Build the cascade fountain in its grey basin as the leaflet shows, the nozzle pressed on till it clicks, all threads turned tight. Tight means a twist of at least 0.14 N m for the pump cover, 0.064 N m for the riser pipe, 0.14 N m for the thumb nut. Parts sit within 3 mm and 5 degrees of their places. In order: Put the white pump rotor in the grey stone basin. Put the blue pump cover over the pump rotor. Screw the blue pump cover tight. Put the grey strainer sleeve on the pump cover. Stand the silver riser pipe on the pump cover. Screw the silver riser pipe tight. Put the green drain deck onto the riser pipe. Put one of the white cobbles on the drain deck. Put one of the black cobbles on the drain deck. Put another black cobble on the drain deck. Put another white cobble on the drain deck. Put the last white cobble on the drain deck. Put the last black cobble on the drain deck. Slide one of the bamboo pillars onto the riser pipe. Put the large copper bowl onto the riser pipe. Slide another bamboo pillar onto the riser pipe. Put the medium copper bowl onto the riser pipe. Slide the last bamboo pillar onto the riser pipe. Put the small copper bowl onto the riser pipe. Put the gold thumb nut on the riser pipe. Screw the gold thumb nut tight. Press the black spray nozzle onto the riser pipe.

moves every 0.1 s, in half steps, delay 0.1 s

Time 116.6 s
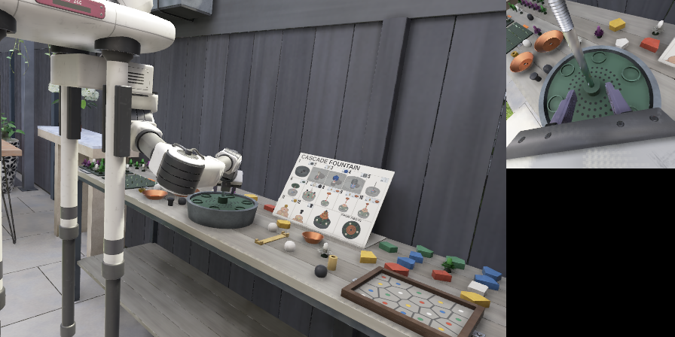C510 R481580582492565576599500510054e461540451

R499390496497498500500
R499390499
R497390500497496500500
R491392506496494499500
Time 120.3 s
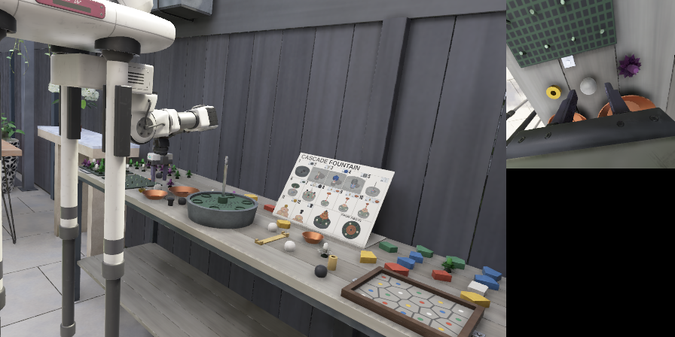C510 R398599668500600500569500572051e455516602

R499532493
R499532496
R500530497
R500526500
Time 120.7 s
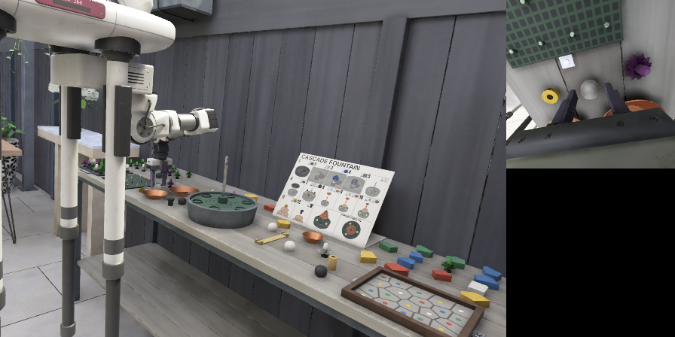C510 R398605667500600500569500572051e455519602

R500516500
R500506500
hold
R500500500500500500460
R500500500500500500460
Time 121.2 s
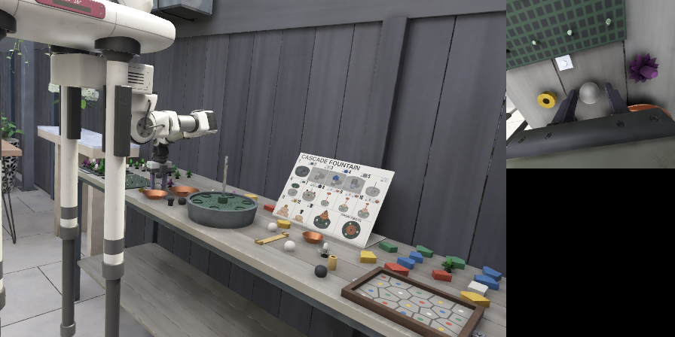C510 R398608667500600500569500572051e455521602

R500500500500500500460
R500500500500500500460
R500500500500500500490
R500500500500500500490
R500500500500500500490
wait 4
R501476499
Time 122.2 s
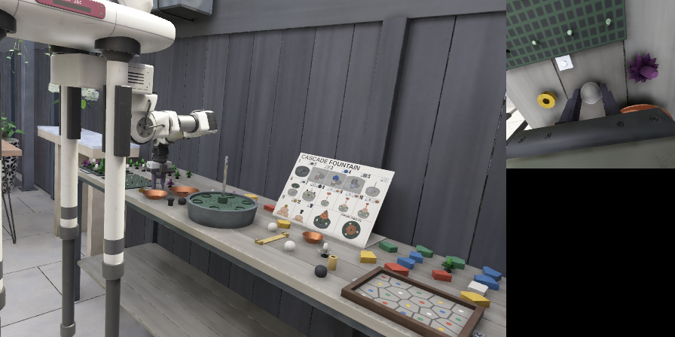C510 R398608667500600500569500572034e455521602

R504450496500498500500
R517428480500494500500
R530424459500488500500
R546438435500482500500
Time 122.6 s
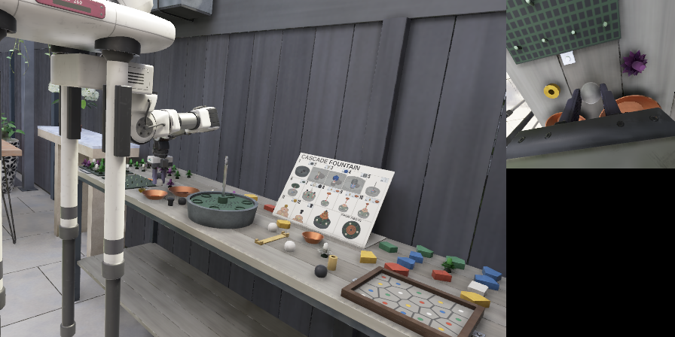C510 R399600665500600500568500573034e458515600

R557462419497478500500
R563480410497478500500
R565486406499480499500
R563490405500480500500
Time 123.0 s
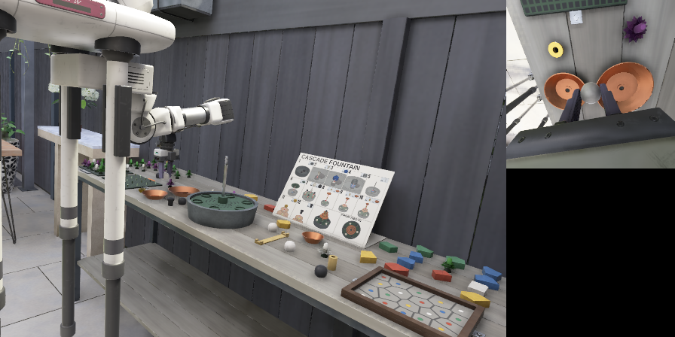C510 R409590652500600500559500581034e472507588

R563490405499480501500
R562492406499480501500
R562492406499480499500
R562492406499480499500
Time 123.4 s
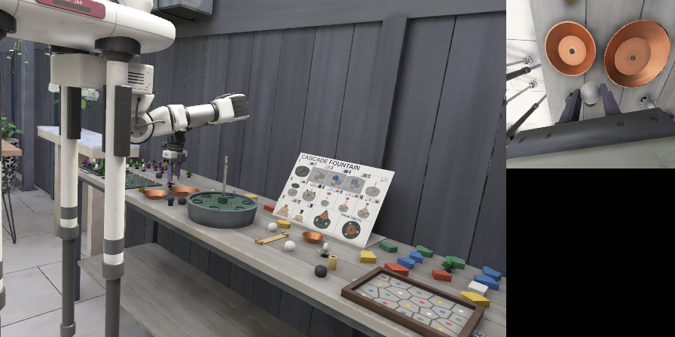C510 R422588633500600501546500589034e486502569

R565490406499480499500
R565490406499480501500
R563490407499480501500
R563492407500480500500
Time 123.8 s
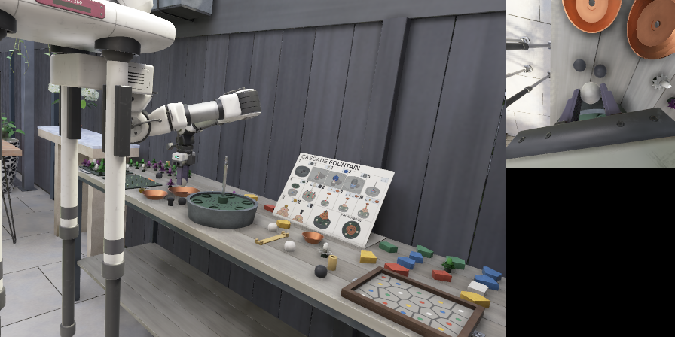C510 R435586613500600500533499594034e494498546

R562492409499480499500
R559496412499482499500
R555500419500484500500
R540512438500488500500
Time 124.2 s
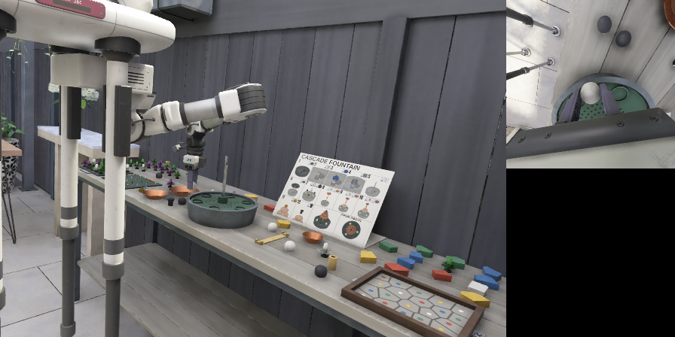C510 R450584592500600500517500599034e496495520

R524522462499492499500
R511518483499496499500
hold
hold
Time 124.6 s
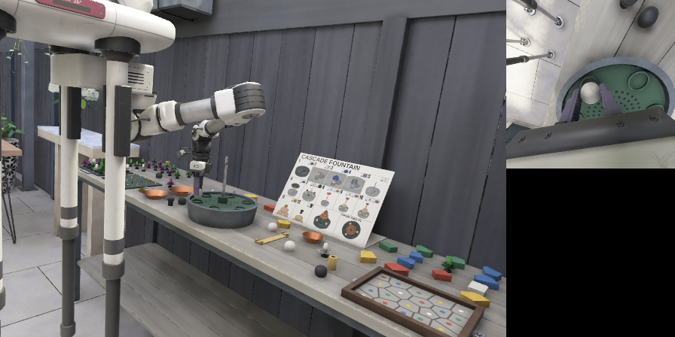C510 R456587582500600500511500599034e495496507

hold
hold
R500514500
R500526500
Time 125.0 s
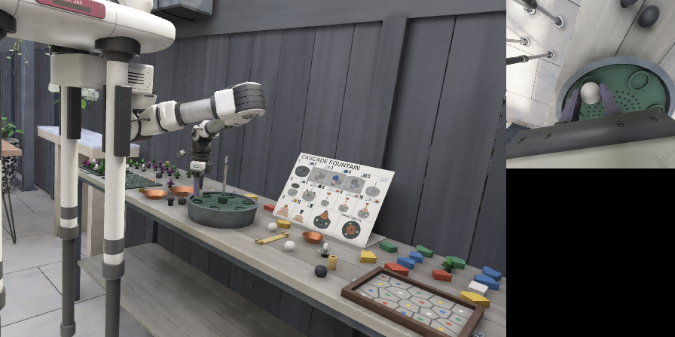C510 R456587582500600500511500599034e495496507

R500528500
R500522500
R500514500
hold
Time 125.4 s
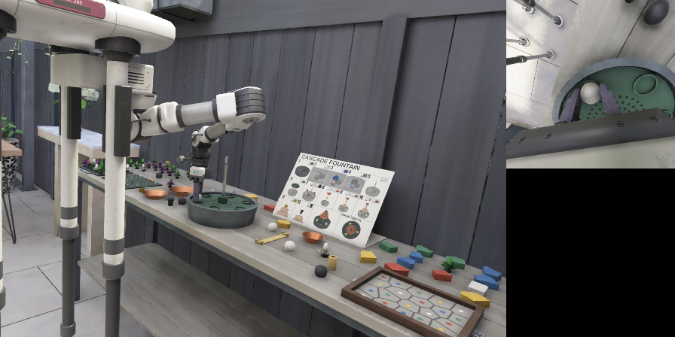C510 R456593582500600500511500599034e496499509

hold
R500504500500500500510
hold
hold
R500502500
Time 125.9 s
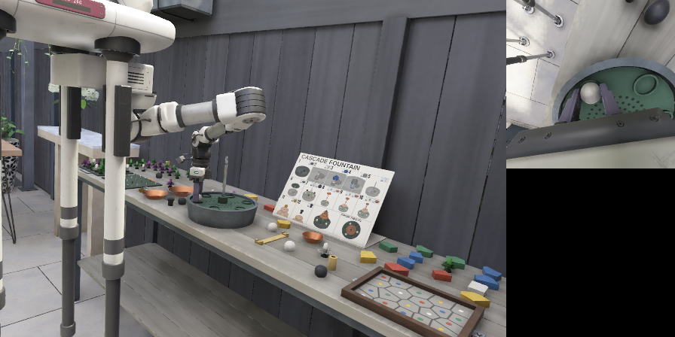C510 R456593582500600500511500599035e497499509

hold
hold
R499476504
R493456513500496500500
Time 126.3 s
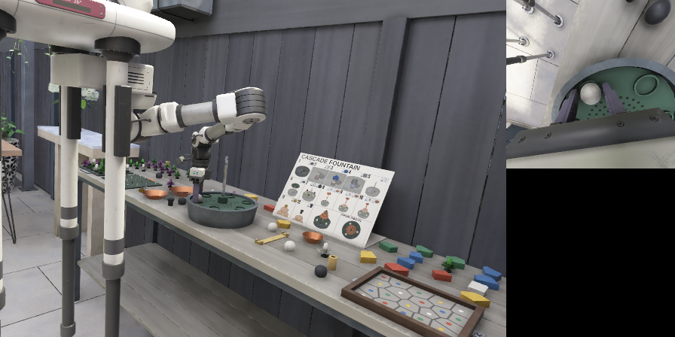C510 R456593582500600500511500599044e497499509

R478456541500490500500
R462472573500482500500
R452490594500478500500
R449502600500476500508
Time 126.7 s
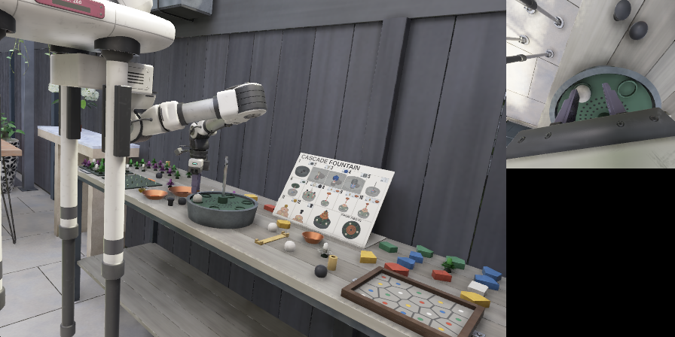C510 R452585590500600500504500600044e497496518

R448510598500476500500
R449516597501476501500
R454534587501478501500
R462550573500480500500
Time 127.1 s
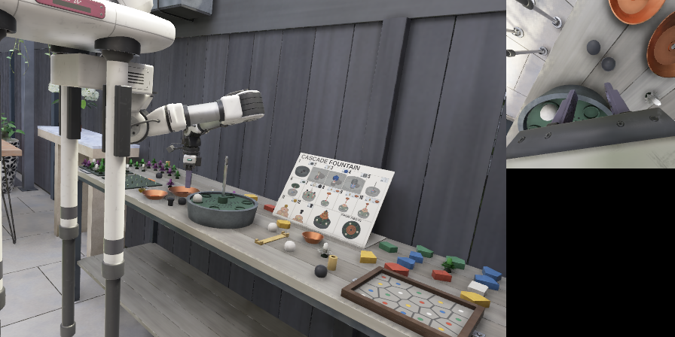C510 R441587611500600500486500599052e496500544

R475556546500486500500
R490548521
R497528506503498500500
hold
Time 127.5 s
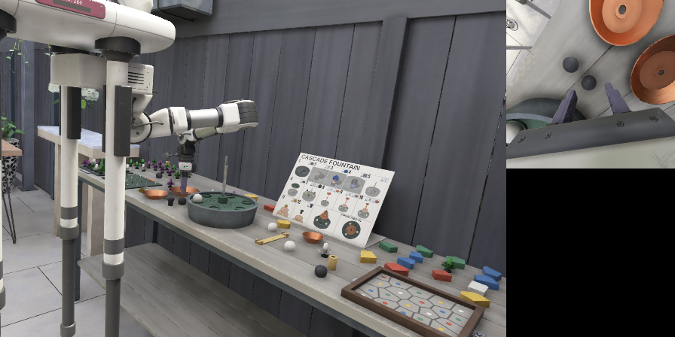C510 R435598621500600499476501597052e493508558

R500500500
hold
hold
R501512496
R501524493
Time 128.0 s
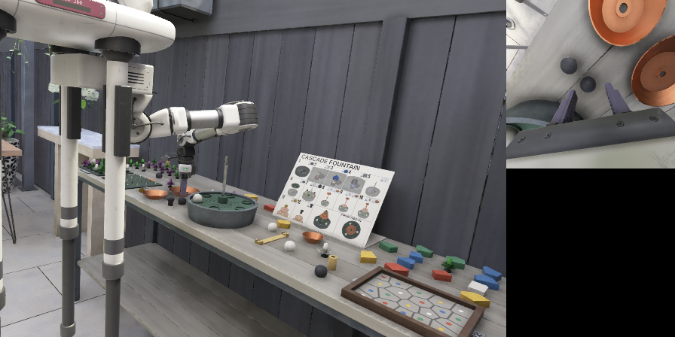C510 R435599622500600500476500597052e493509558

R501532493
R501532496
R500530497
R500526500
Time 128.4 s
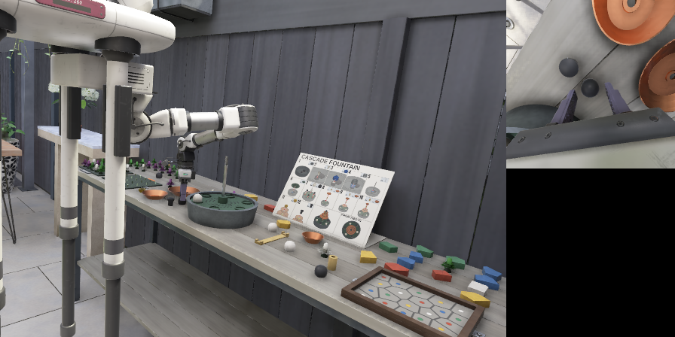C510 R436605620500600500476500597052e493512559

R500516500
hold
hold
R500500500500500500460
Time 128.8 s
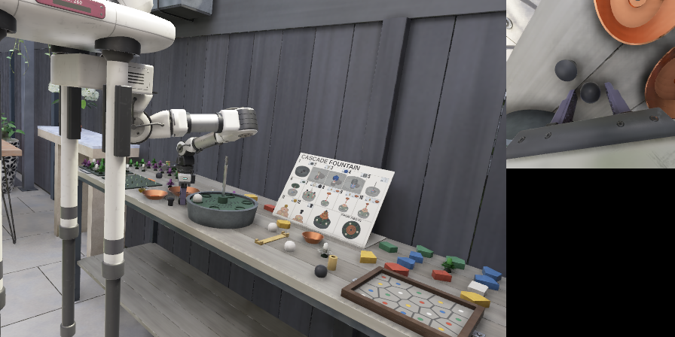C510 R436608620500600500476500597052e493514559

R500500500500500500460
R500500500500500500460
hold
R500500500500500500460
hold
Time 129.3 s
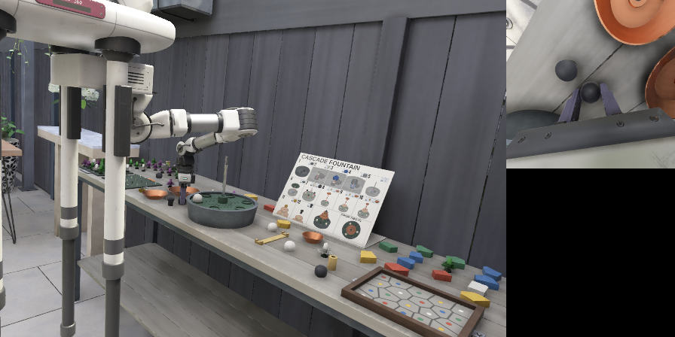C510 R436608620500600500476500597035e493514559

hold
hold
R501478499500498500500
R504454493500496500500
R513432479500492500500
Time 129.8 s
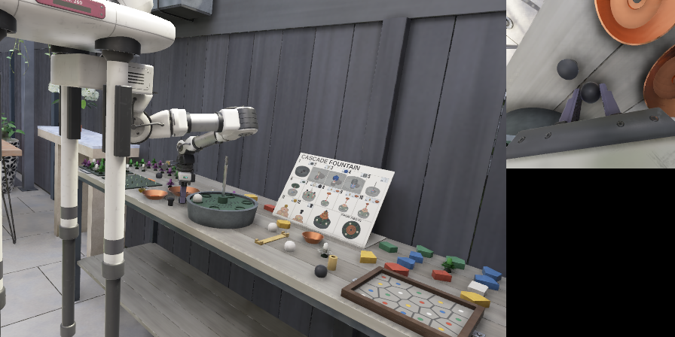C510 R436607620500600500476500597034e493513559

R522422462500486500500
R532418449500480497500
R537424438500474497500
R540432430500472497500
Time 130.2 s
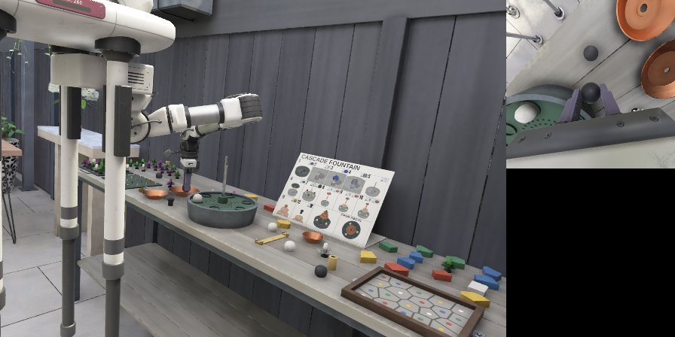C510 R441589612501600501464500593034e495502548

R543442424500470497500
R549458419501470499500
R553474414500468500500
R555490413499468499500
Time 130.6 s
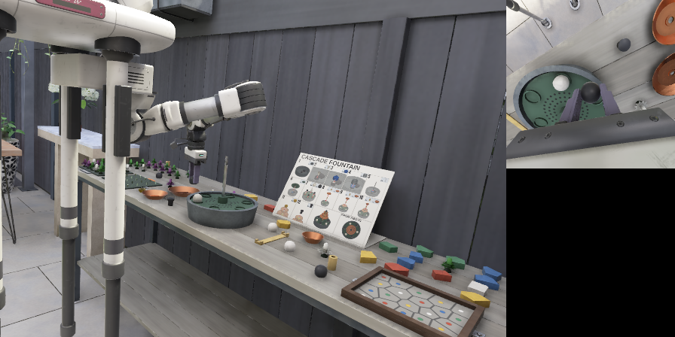C510 R451578595502600502445499583034e496494524

R558502413499468499500
R562512417500472500500
R565518420499474501500
R563524424496476501500
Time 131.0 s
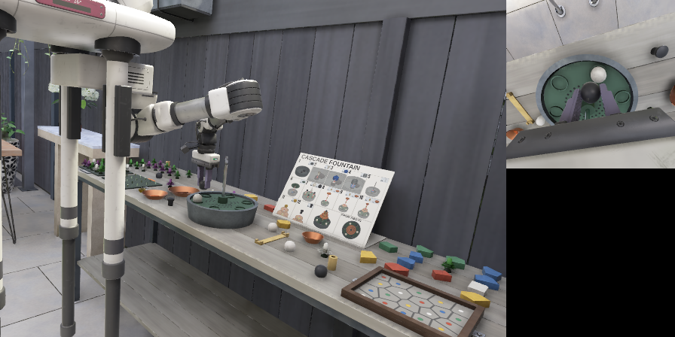C510 R463579578501600502428499570034e492495497

R559530434496478501500
R542534454497484500500
R523534475499492501500
R509522492
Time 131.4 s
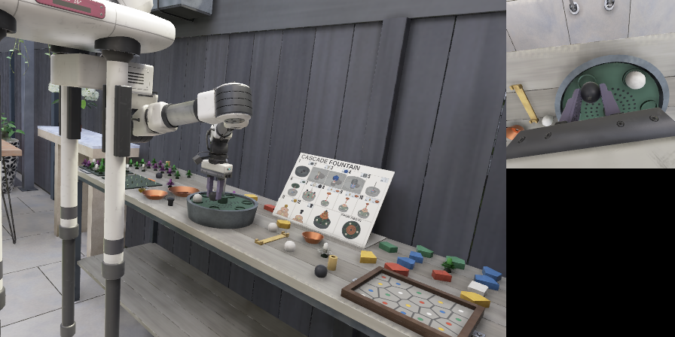C510 R474586565500600500419500559034e486499480

hold
hold
hold
hold
R500512497
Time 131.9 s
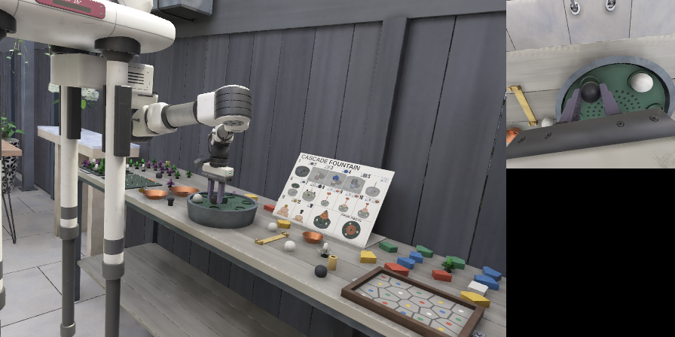C510 R474588565499600500419500559034e486500480

R500524497
R499528499
R500522500
R500514500
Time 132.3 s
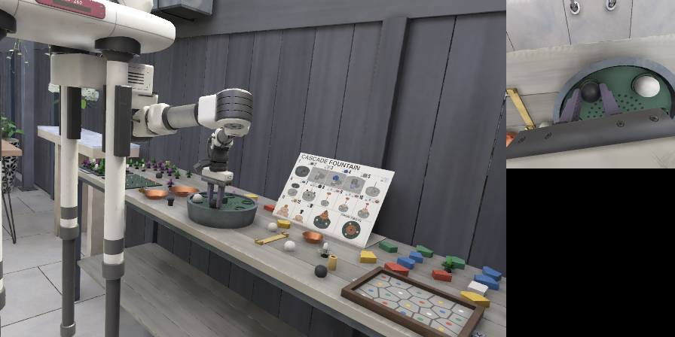C510 R474592565499600500419500559034e487502480

hold
hold
R500502500500500500510
hold
hold
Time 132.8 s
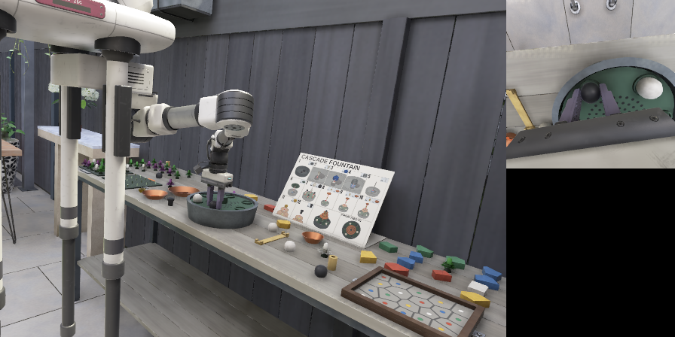C510 R474593565500600500419500559034e488503480

hold
hold
hold
R503478497
R510458490500504500500
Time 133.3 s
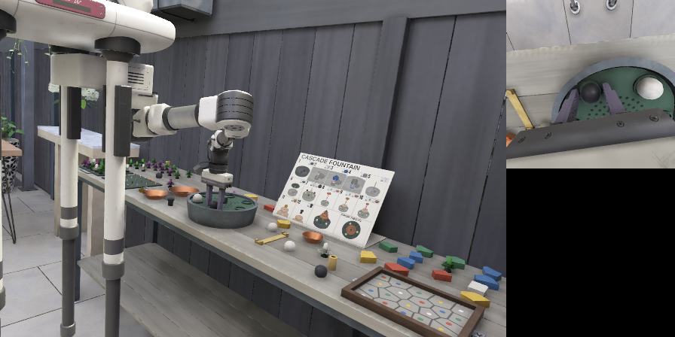C510 R474593565500600500419500559044e488503480

R530458471500516500500
R551474450500528500500
R566490436500536500500
R570502431500538500508
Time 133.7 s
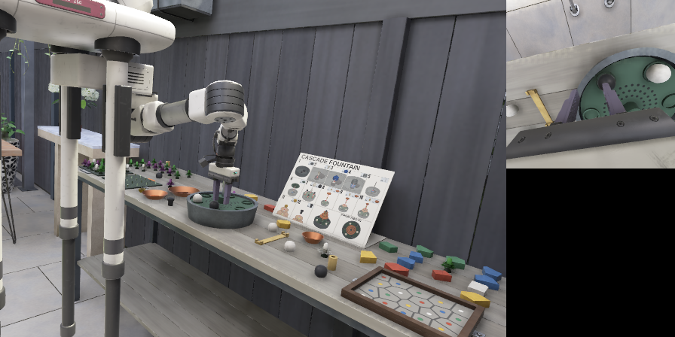C510 R482586557500600500428500570044e481498473

R571508430500538500500
R571508430500538500500e458510451
R571508430499540499500
R571508430499540499500
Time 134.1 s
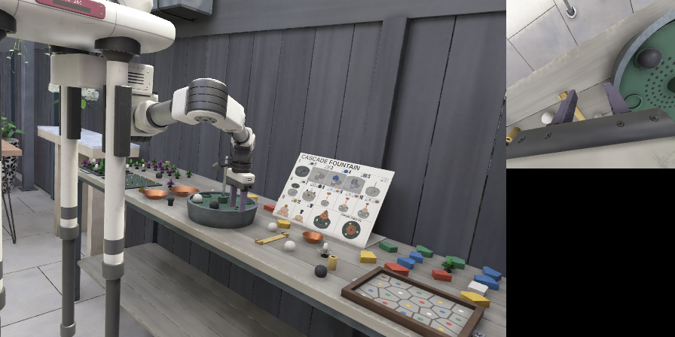C510 R495587544499600500447499585052e472499461

R571508430499538499500
R571508430500538500500
R571508430500538500500
R571508430500538500500
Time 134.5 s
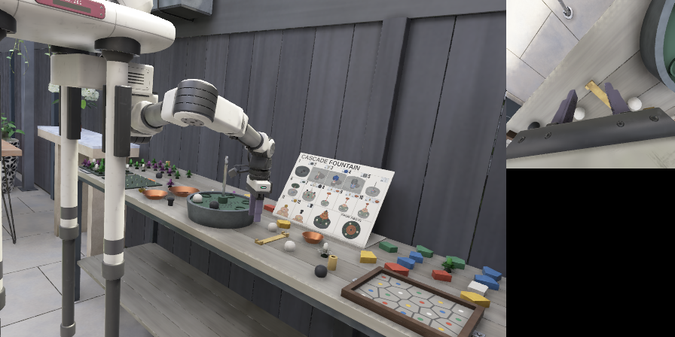C510 R510588530500600500473500596052e466501456

R570508431499538499500
R570508431499538499500
R570508429499538499500
R570508429500538500500
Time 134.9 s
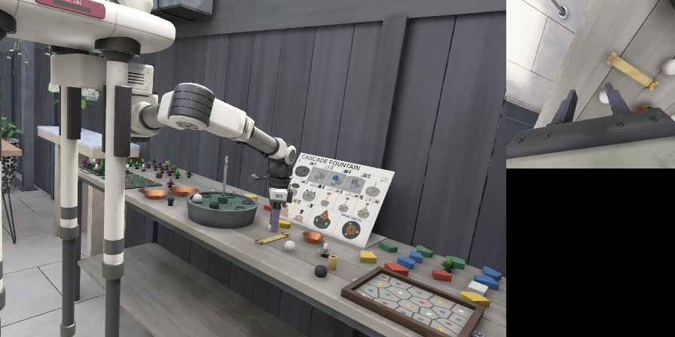C510 R524590515500600500501500600052e464503453

R571506430500538500500
R571506430499538499500
R570508431499538499500
R570510431499538499500
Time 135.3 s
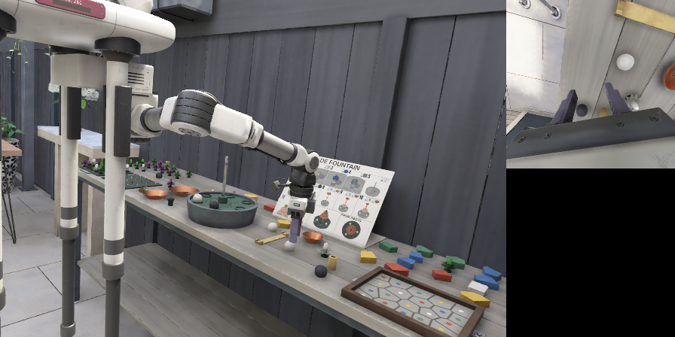C510 R539592500499600500528500596052e466506454

R570514431500538500500
R564518437500536500500
R547526454499526499500
R527530473499514499500
